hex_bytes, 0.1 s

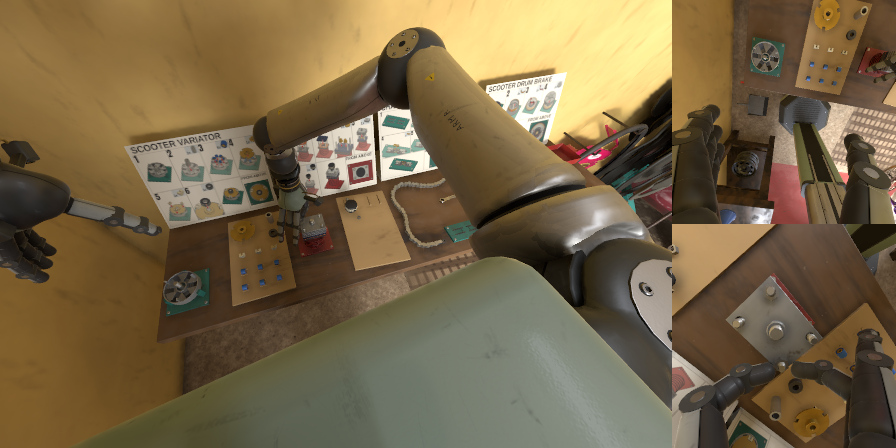R -111 603 406, 8 99 -10, -35 -7 -93, 14, tips 0 -18 129, 23 84 143, 0 14 130, -23 88 140. L -369 312 164, 0 100 0, 92 0 39, 126, tips 0 76 145, 23 -74 147, 0 -74 147, -23 -74 147. Base. Head -23 57. Camera 733, 0 84 54, 100 0 0

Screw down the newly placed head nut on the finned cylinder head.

8008008008027FE555E168008118078008547BC8008008008008547C5800800800800800800000800800800800800800800800800800800800800800800800800
